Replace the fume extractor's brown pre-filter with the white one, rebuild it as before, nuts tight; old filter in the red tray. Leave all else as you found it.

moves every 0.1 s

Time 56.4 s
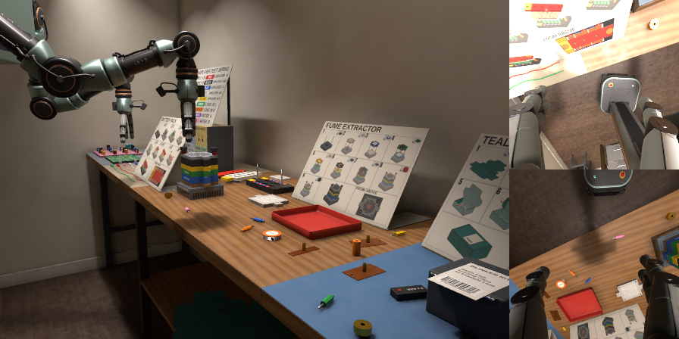C511 R455528522500600500484500599126t500425646i512574647m488574647e380490503 L378540625500600500517500401126t500575645i512426647m488426647e303508628

R499499499 L499499499
R499496499 L499496499
R499491499e501491500 L499491499e501492499
R499486499e501485500 L499486500e501486499
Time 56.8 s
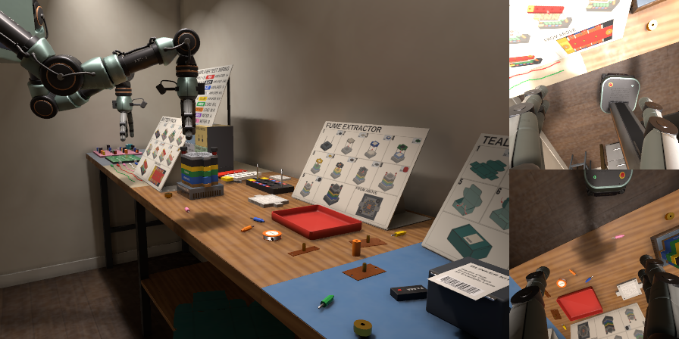C511 R455526522500600500484500599126t500425646i512574647m488574647e381488503 L378538625500600500517500401126t500575645i512426647m488426647e303507628

R499487499e501485500 L499487500e500487498
R498494499 L498494499
hold
hold
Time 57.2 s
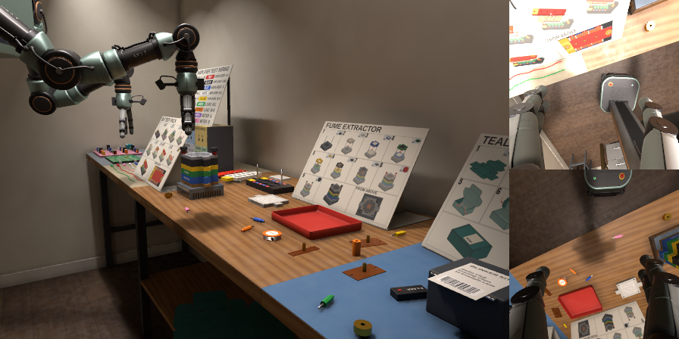C511 R455523522500600500484500599126t500425646i512574647m488574647e380485503 L378535625500600500517500401126t500575645i512426647m488426647e303504628

hold
hold
R498500495500510500500t500505500i500495500m500495500
R496503489500522500500t500512500i500488500m500488500
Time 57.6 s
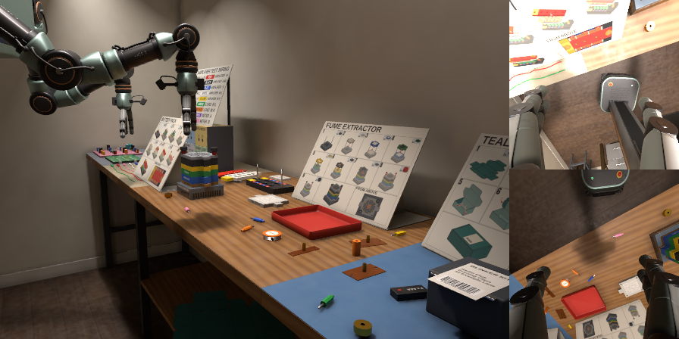C511 R455523522500600500489500599126t500426646i512573647m488573647e380485503 L378535625500600500517500401126t500575645i512426647m488426647e303504628

R495506483501534500500
R494508480501543499500t500510499i500490499m500490499
R494510477500549500500t500507500i500489500m500489500
R494509478500549500500t500506500i500489500m500489500
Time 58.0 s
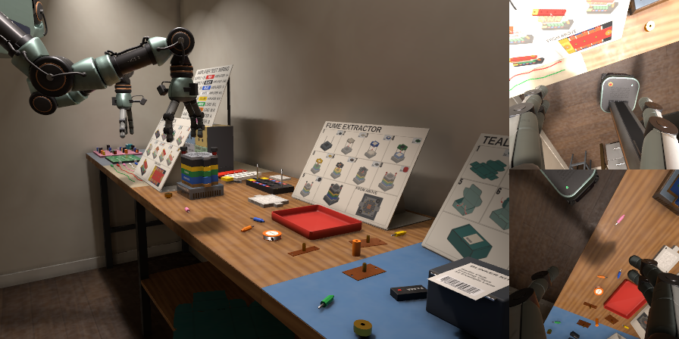C511 R453527513500600500553500585098t500441646i512556647m488556647e378489498 L378535625500600500516500401126t500575645i512426647m488426647e303504628

R494509477500550500500t500506500i500488500m500488500
R493509478500549500500t500506500i500489500m500489500
R493509477500551500500t500507500i500488500m500488500
R493509477500550500500t500508500i500488500m500488500
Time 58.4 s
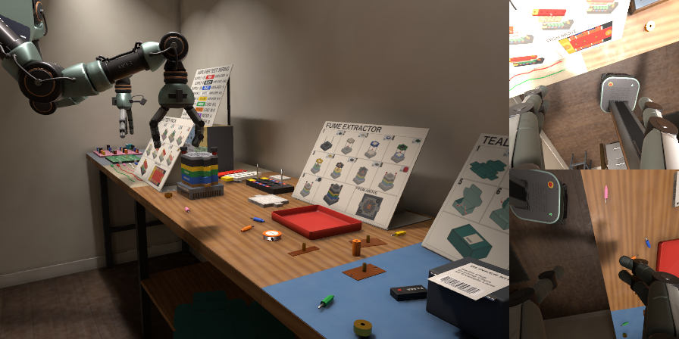C511 R451531504500600500596500529077t500448646i512542647m488542647e375493491 L378535625500600500517500401126t500575645i512426647m488426647e303504628

R494509478500549500500t500509500i500488500m500488500
R494509478500549500500t500509500i500488500m500488500
R496507483500539500500t500509500i500488500m500488500
R496505487500529500500t500509500i500489500m500489500
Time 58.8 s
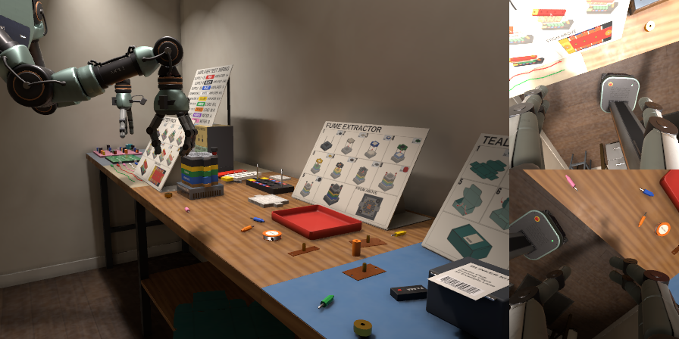C511 R449535496500600500595500468052t500459646i512528647m488528647e373496484 L378535625500600500517500401126t500575645i512426647m488426647e303504628

R497502493500516500500t500512500i500494500m500494500
R498500497t500512500i500496500m500496500
Rt500512500
Rt500504499i500495499m500495499
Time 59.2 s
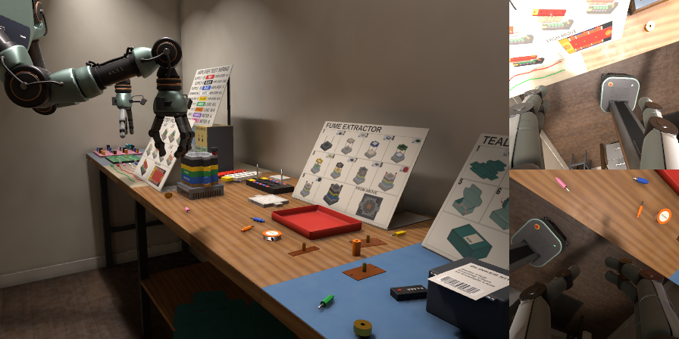C511 R449536495500600500591500459033t500473646i512523647m488523647e372497483 L378535625500600500517500401126t500575645i512426647m488426647e303504628

Rt500515495i500486496m500486496
Rt500505499i500497499m500497499
Rt500514496i500492498m500492498
R498498499t500496502i500507502m500508502
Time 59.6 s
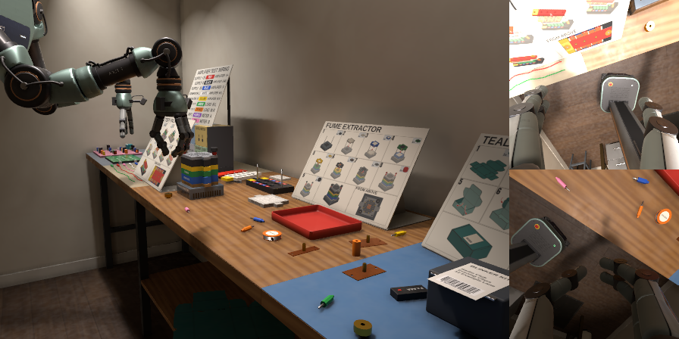C511 R449536495500600500591500459017t500481643i512516645m488516645e372497483 L378535625500600500517500401126t500575645i512426647m488426647e303504628

Ri500507502m500507502
hold
R499499500
hold
B500499502
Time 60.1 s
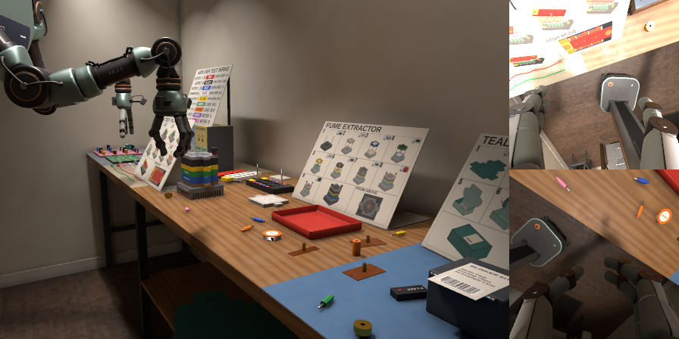C511 R449535495500600500591500459028t500477645i512522647m488522647e372497483 L378535625500600500517500401126t500575645i512426647m488426647e303504628

B500496507
B500491515
B501485524
B502480533
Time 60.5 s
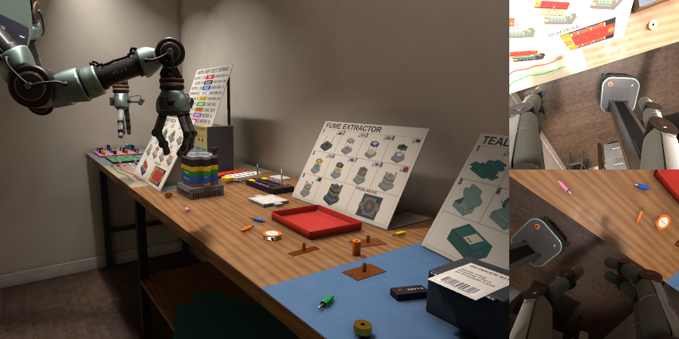C511 R450535498500600500593500463028t500477645i512522647m488522647e375497483 L375535625500600500520500402126t500575645i512426647m488426647e300504625

B502476541
B502472547
B503468554
B503464560
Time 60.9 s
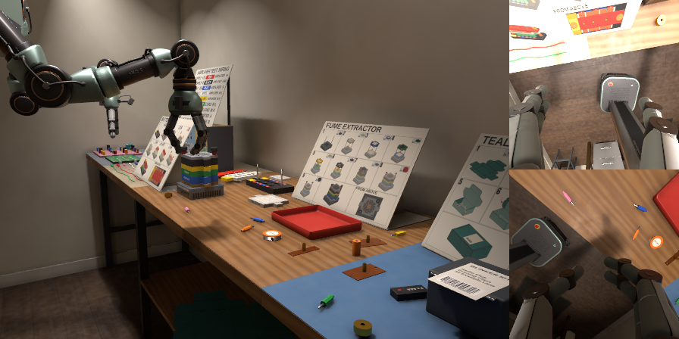C511 R457535507500600500597500476028t500477645i512522647m488522647e384497482 L365535623500600500534500406126t500575645i512426647m488426647e291504613

B504461566
B504458571
B505455576
B505453580
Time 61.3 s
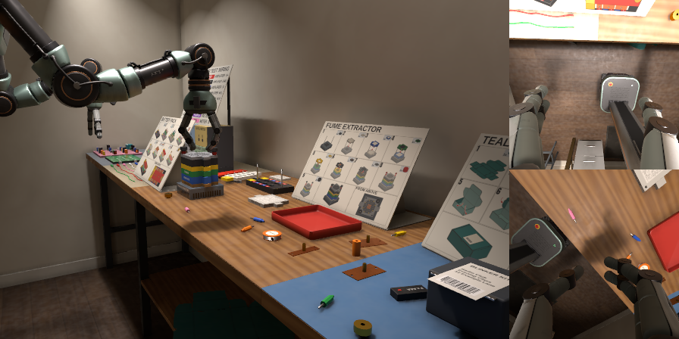C511 R464535523500600500600500496028t500477645i512522647m488522647e398497484 L350535618500600500552500415126t500575645i512426647m488426647e280504593

B506451583
B506450584
B506450584
B506449587
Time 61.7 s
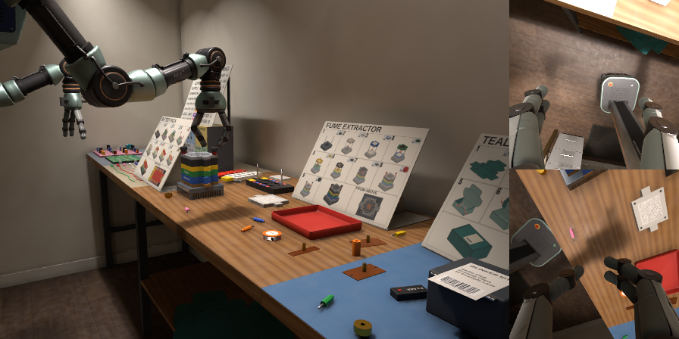C511 R469535544500600500598500521028t500477645i512522647m488522647e414497489 L335535607500600500571500430126t500575645i512426647m488426647e273504566

B506450585
B506450586
B506452583
B505453580
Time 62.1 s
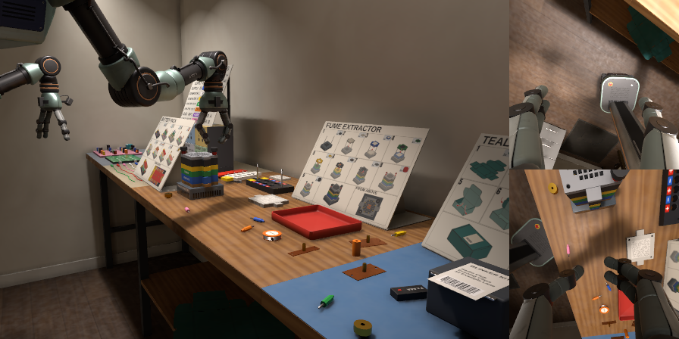C511 R468535565500600500590500544028t500477645i512522647m488522647e428497499 L323535594500600500586500450126t500575645i512426647m488426647e273504539

B505455575
B504457572
B504461566
B503465559
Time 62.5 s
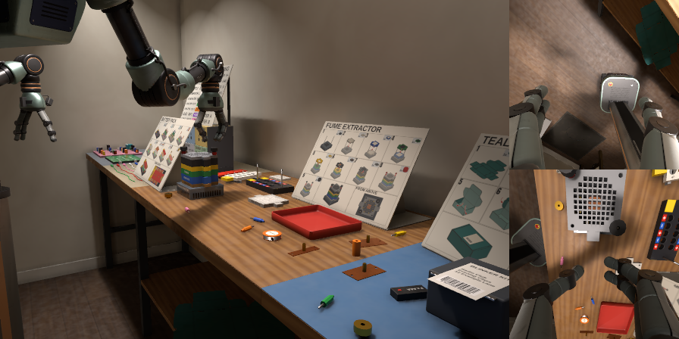C511 R464535581500600500580500560028t500477645i512522647m488522647e438497510 L316535582500600500594500467126t500575645i512426647m488426647e278504515

B503469553
B502473547
B502478539
B501481531
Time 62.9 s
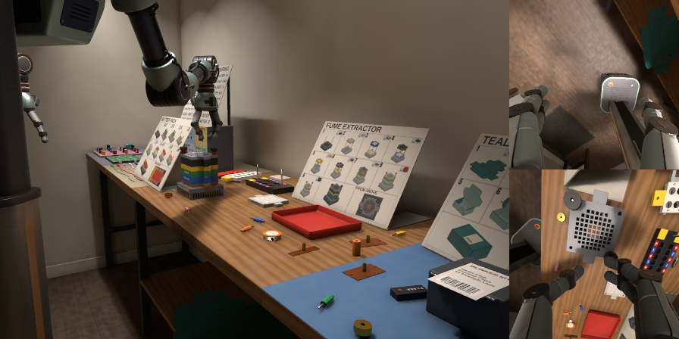C511 R458535594500600500569500573028t500477645i512522647m488522647e443497518 L312535570500600500598500483126t500575645i512426647m488426647e284504501

L499499499 B501486523
B500491515
hold
hold
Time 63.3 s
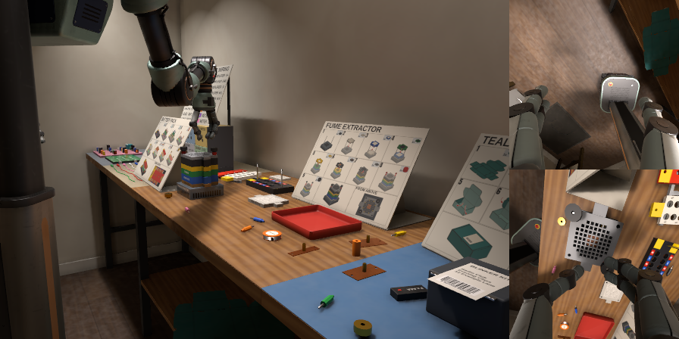C511 R456536597500600500565500576028t500477645i512522647m488522647e445497521 L311535567500600500599500487126t500575645i512426647m488426647e286504496

hold
hold
hold
hold
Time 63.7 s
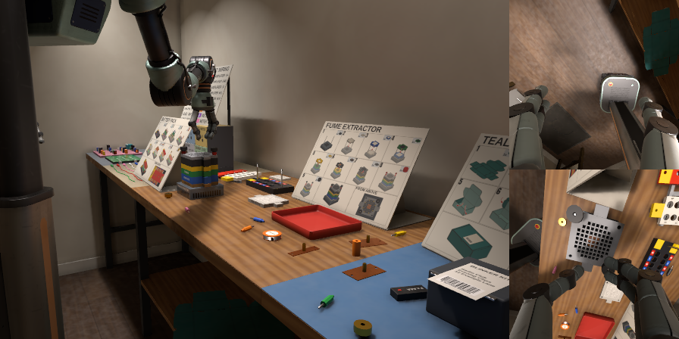C511 R455535597500600500565500576028t500477645i512522647m488522647e445497520 L310535567500600500599500487126t500575645i512426647m488426647e286504496

R504501499500522500500
R506502500500544500500
R507502500500553500500
R507502500500555500500
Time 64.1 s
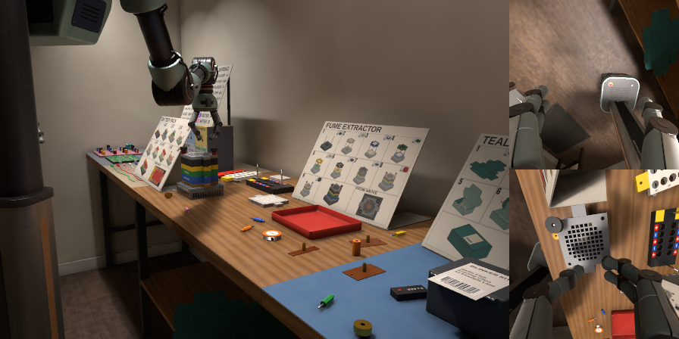C511 R457536597500600500593500536028t500477645i512522647m488522647e446496521 L311535567500600500599500487126t500575645i512426647m488426647e286504496

R508502500501555500500
R508502501501554500500
R507503500500556500500
R507502500500555500500
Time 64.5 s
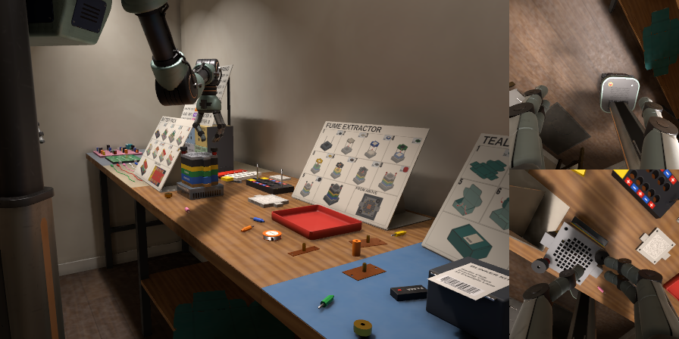C511 R461538598500600500591500458028t500477645i512522647m488522647e449496521 L311535567500600500599500487126t500575645i512426647m488426647e286504496

R507502500500554500500
R507502501500554500500
R507503500500556500500
R507502500500552500500
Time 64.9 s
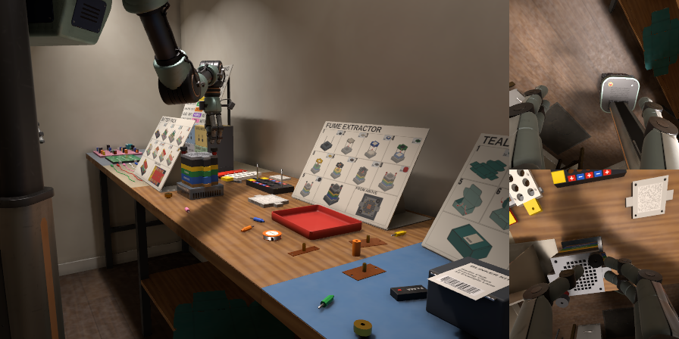C511 R463539599500600500544500410028t500477645i512522647m488522647e451495521 L311535567500600500599500487126t500575645i512426647m488426647e286504496

R504501499500533500500
hold
R500499499501502500500
R500499499
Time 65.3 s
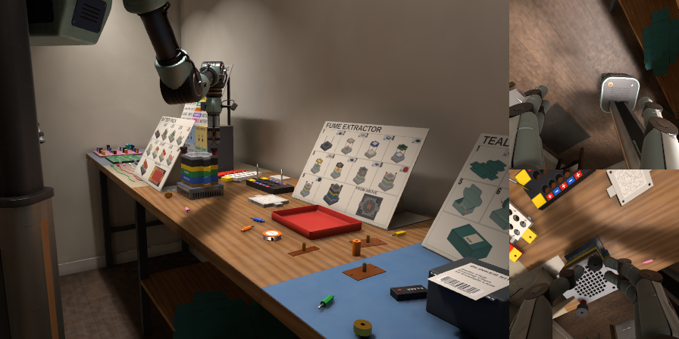C511 R464540599500600500506500400028t500477645i512522647m488522647e451495521 L311535567500600500599500487126t500575645i512426647m488426647e286504496

R500499499500500500500
hold
hold
R500504498
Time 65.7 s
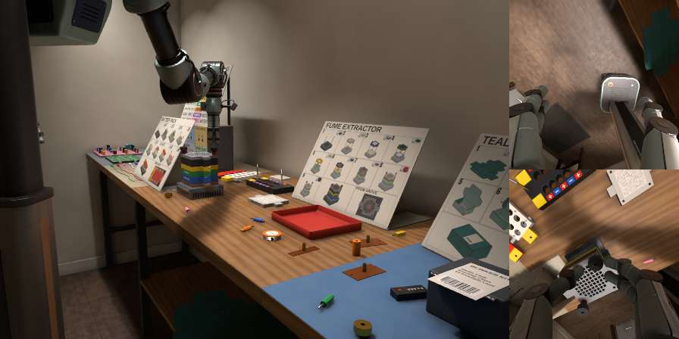C511 R465540599500600500506500400028t500477645i512522647m488522647e451495521 L311535567500600500599500487126t500575645i512426647m488426647e286504496

R500508498
R500512498
R500512499t500503500i500495500m500495500
R500510499t500509500
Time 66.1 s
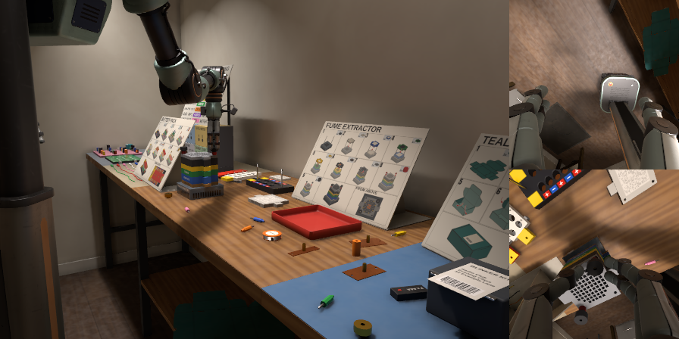C511 R464544599500600500506500400027t500477645i512522647m488522647e451495521 L311535567500600500599500487126t500575645i512426647m488426647e286504496

R500506499t500504500i500495500m500495500
R500502499t500504500i500494500m500494500
R500501498500495500500t500503499i500497499m500497499
R500501499500476500500t500512496i500492497m500492497
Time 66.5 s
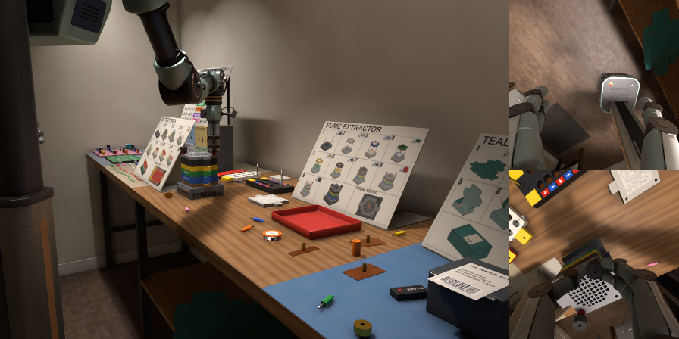C511 R464546599500600500508500400018t500481646i512517647m488517647e451496520 L311535567500600500599500487126t500575645i512426647m488426647e286504496

R500502499500455500500t500519491i500487494m500487494
R500501499500443500500t500521490i500486494m500485494
R500500498500439500500i500486494m500485494
R500500497500439500500t500520491i500486495
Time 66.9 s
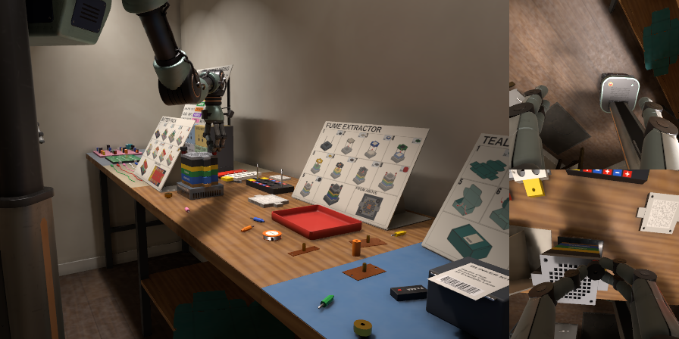C511 R464546599500600500572500431015t500484644i512515646m488516646e451496521 L311535567500600500599500487126t500575645i512426647m488426647e286504496

R500500497500440500500
R501500497500441500500
R501500497500441500500
R501500497500441500500
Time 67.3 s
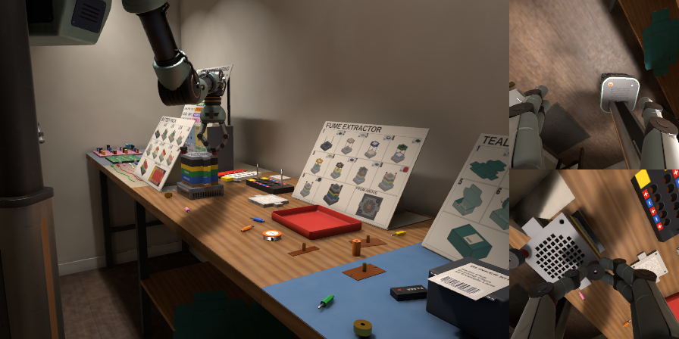C511 R464546598500600500600500509015t500484644i512515646m488516646e450496520 L311535567500600500599500487126t500575645i512426647m488426647e286504496

R502500497500439500500
R502500497500440500500
R502500497500440500500
R503500498500441500500
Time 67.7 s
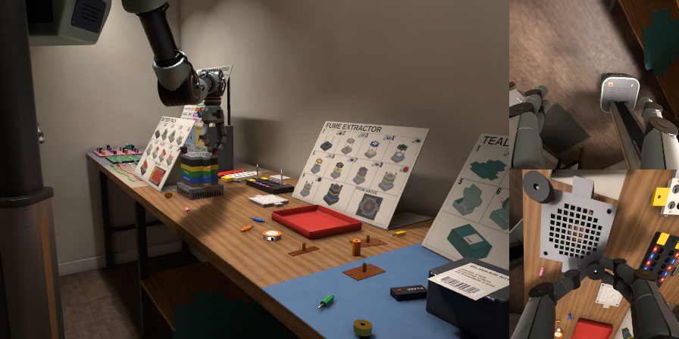C511 R464546598500600500559500581015t500484644i512515646m488516646e450496520 L311535567500600500599500487126t500575645i512426647m488426647e286504496

R503500498500440500500
R503500498500440500500
R503500499500439500500
R503500499500440500500
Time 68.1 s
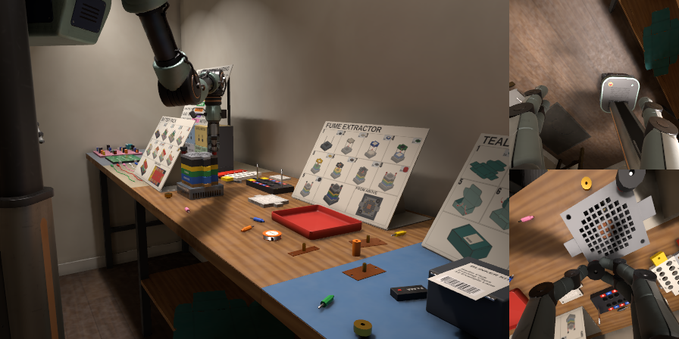C511 R464546598500600500477500597015t500484644i512515646m488516646e451496519 L311535567500600500599500487126t500575645i512426647m488426647e286504496

R503500499500440500500
R503500500500440500500
R502500500500440500500
R502500500500440499500
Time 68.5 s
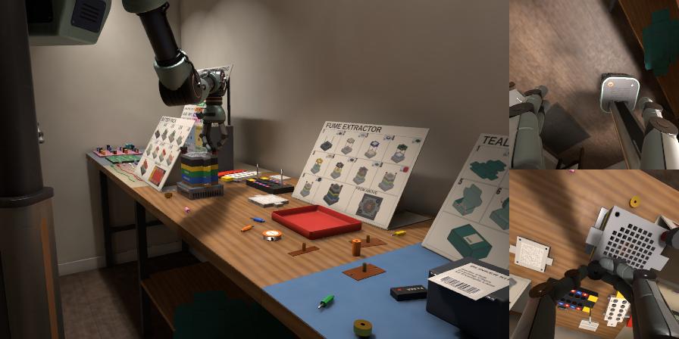C511 R465546598499600500411499546015t500484644i512515646m488516646e451496520 L311535567500600500599500487126t500575645i512426647m488426647e286504496

R502500500500441499500
R501500500500440500500
R501500500500440500500
R501500500500441500500t500517493i500488495m500486495
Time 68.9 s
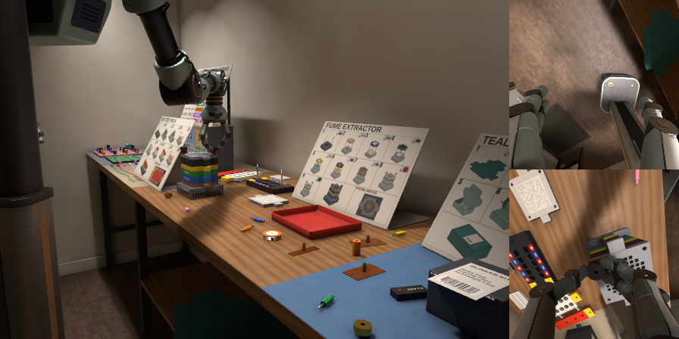C511 R465546598500600500407500463015t500484644i512515646m488516646e451496520 L311535567500600500599500487126t500575645i512426647m488426647e286504496

R500500500500441499500t500507497i500495498m500494498
R500500500500441499500t500499500i500501500m500501500
R500500499500457500500t500498500i500502500m500502500
R500500499500480500500t500497500i500503500m500503500
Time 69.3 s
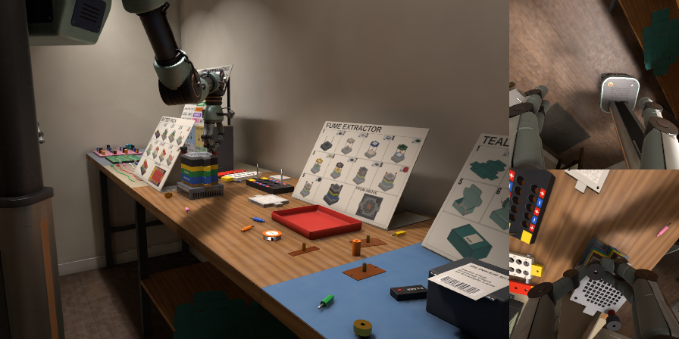C511 R465546599500600500454500411018t500482645i512517646m488518646e451496521 L311535567500600500599500487126t500575645i512426647m488426647e286504496

R501500499500495500500
hold
R500498499501501500500m500501500
R500497499501517500500
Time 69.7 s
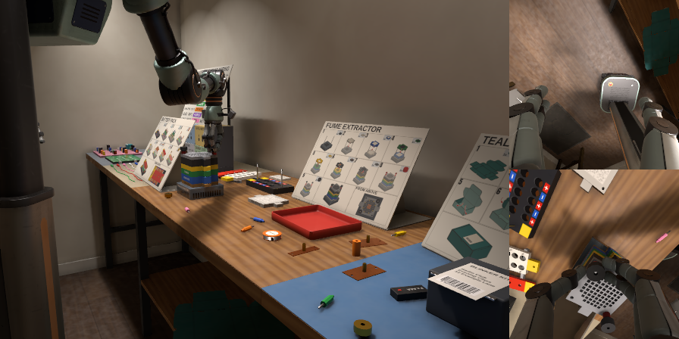C511 R465547599500600500463500407023t500480645i512519646m488521646e451496521 L311535567500600500599500487126t500575645i512426647m488426647e286504496

R501497499500540500500
R501497499500555500500t500499500i500501500
R501498498500560500500i500502500
R500499498500560500500
